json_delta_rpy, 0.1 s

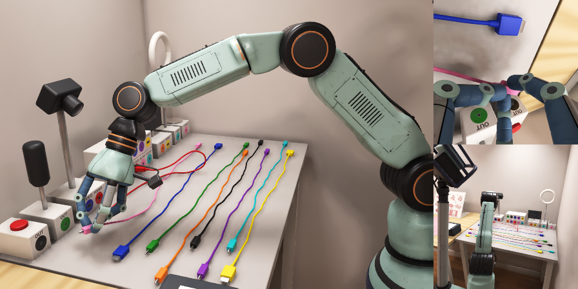R 584 315 50, 17 50 -85, 28 80 53, 5, tips 0 -8 133, 12 4 145, -12 4 145. Base. Camera 149 843 446, 30 -89 -35, -95 -32 -2

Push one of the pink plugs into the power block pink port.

{"arm": {"position": {"x": -0.2, "y": -2.2, "z": 4.2}, "rotation": {"roll": -0.2, "pitch": -0.1, "yaw": -4.1}, "grip": 0.00}}
